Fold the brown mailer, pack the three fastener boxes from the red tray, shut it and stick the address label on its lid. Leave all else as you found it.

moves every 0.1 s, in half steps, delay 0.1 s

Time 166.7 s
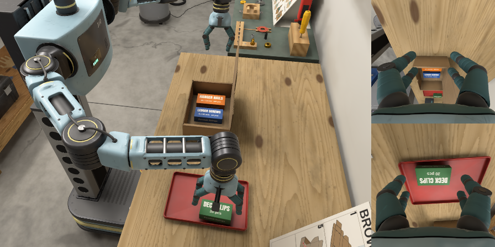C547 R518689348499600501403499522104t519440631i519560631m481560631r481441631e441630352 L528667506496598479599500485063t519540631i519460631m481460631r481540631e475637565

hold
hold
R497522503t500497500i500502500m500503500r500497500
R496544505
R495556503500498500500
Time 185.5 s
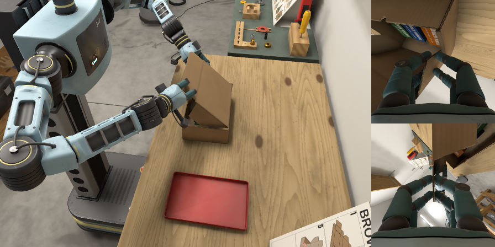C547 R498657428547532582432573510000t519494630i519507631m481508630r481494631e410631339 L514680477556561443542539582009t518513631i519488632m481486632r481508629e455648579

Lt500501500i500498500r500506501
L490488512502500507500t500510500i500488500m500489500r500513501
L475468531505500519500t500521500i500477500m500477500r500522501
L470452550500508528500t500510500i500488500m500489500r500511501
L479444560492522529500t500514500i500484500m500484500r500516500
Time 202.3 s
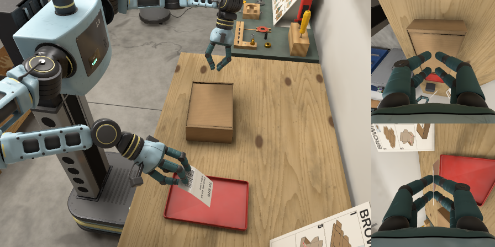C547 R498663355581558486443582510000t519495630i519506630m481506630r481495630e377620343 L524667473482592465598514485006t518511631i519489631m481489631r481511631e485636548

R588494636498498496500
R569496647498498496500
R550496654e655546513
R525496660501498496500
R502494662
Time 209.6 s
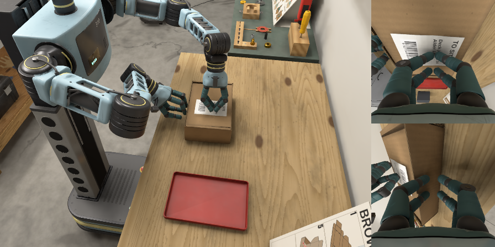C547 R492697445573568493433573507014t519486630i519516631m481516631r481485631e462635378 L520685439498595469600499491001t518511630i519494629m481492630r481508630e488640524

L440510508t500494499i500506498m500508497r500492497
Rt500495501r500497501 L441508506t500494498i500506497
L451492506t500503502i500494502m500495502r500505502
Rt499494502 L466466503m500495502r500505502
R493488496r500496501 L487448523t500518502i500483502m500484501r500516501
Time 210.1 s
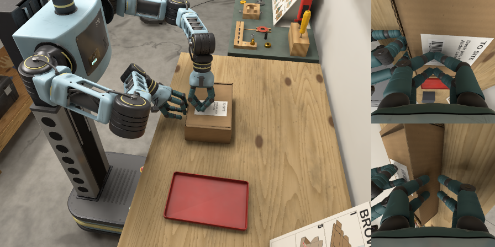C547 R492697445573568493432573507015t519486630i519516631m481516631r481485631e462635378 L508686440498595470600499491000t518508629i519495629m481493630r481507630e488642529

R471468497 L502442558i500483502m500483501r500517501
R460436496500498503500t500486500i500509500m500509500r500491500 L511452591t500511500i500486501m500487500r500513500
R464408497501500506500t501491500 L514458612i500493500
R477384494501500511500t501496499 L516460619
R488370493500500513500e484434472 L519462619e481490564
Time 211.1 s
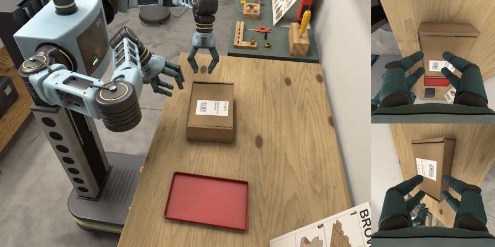C547 R487663443565576494425565508035t519474631i519525631m481525631r481474631e458619370 L513669475497595469600500491035t518525631i519475631m481475631r481525631e480636558

L519462619
L516468598
L508480563
L502490530
hold
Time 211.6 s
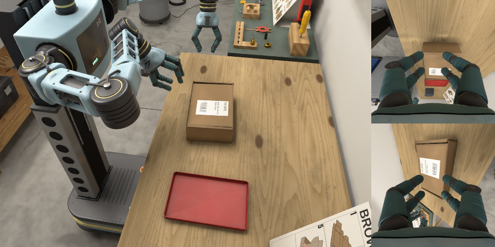C547 R487659443564576494424564507035t519474631i519525631m481525631r481474631e457617370 L516662497497595469600500491035t518525631i519475631m481475631r481525631e471633570

hold
hold
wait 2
L497498497
R496500499 L498498496
hold
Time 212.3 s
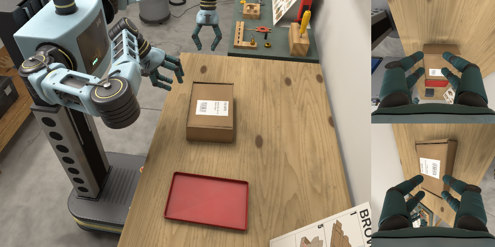C547 R487659443564576494424565507035t519474631i519525631m481525631r481474631e457617370 L516662498497595469600500490035t518525631i519475631m481475631r481525631e471633570

hold
hold
hold
hold
hold
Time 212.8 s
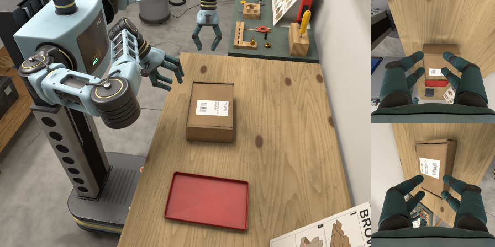C547 R487659443564576494424565507035t519474631i519525631m481525631r481474631e457617370 L516662498497595469600500490035t518525631i519475631m481475631r481525631e471633570

hold
hold
hold
hold
hold
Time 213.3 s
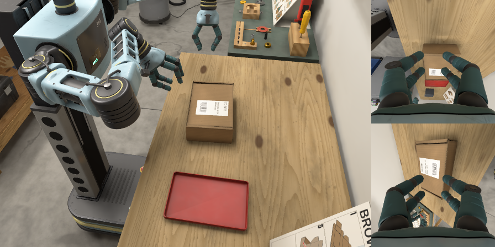C547 R487659443564576494424565507035t519474631i519525631m481525631r481474631e457617370 L516662498497595469600500490035t518525631i519475631m481475631r481525631e471633570

done
